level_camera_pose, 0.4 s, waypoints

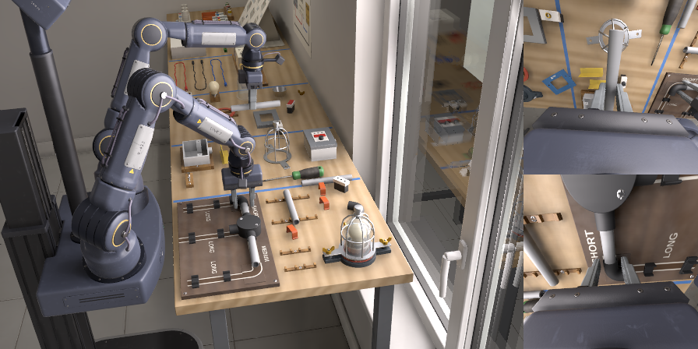R -109 990 1478, -3 99 14, -99 -1 -15, 38. L -76 817 1786, -8 100 -1, 15 0 -99, 19. Base. Camera 1023, -3 52 85, 100 6 0
R473747619497599514401499485038 L481704697492600499515500401019 B500500500

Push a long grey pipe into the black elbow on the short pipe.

R474733611497599513401499485038 L469710676492600499515500401000
